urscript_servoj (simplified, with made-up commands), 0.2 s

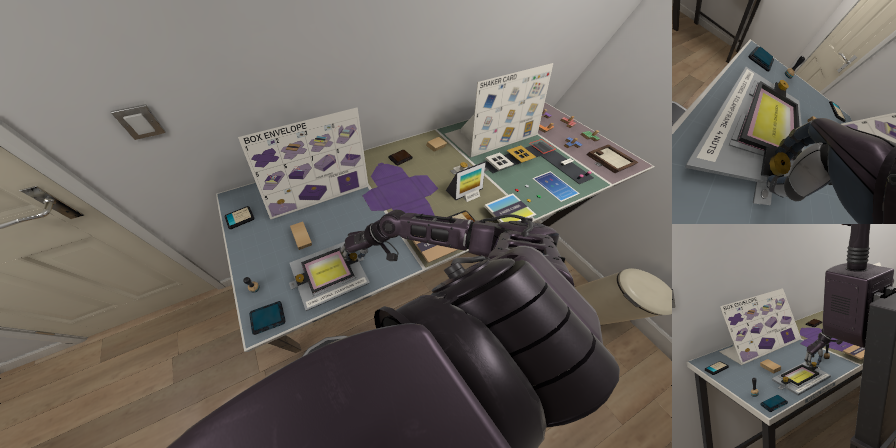R joints 8 60 -44 98 82 -36 -51, 354 -234 38, 0 -2 -100, 47 88 -2, 25, tips 12 21 104, 20 59 106, 6 58 106, -8 34 55, -18 32 50. Torso joints 864. Base. Head -29 57. Camera 112 -36 712, 47 -26 -84, -48 -88 0
servoj([0.1315, 1.0457, -0.7742, 1.7058, 1.4304, -0.6305, -0.8984])
rq_move(177)
set_thumb([0.012, 0.021, 0.104])
set_index([0.020, 0.059, 0.106])
set_middle([0.006, 0.058, 0.106])
set_ring([-0.008, 0.034, 0.055])
set_little([-0.018, 0.032, 0.050])
set_torso([0.864])
set_base([0.000, 0.000, 0.0000])
set_head([-0.4975, 1.0001])

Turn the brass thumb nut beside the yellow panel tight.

servoj([0.2879, 0.9747, -0.8241, 1.5432, 1.6627, -0.9662, -1.4625])
rq_move(193)
set_thumb([0.012, 0.024, 0.104])
set_index([0.020, 0.058, 0.105])
set_middle([0.006, 0.057, 0.106])
set_little([-0.017, 0.032, 0.051])
set_base([0.000, 0.000, -0.0001])
